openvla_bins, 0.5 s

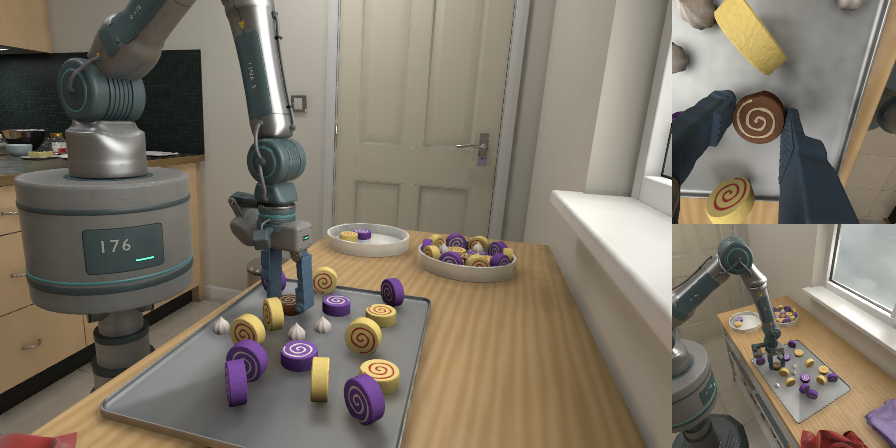R -106 136 778, -3 97 23, -87 -14 47, 50. Base. Camera 335, 3 -97 -23

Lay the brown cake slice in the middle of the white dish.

129 106 123 128 128 128 140 128 128 128
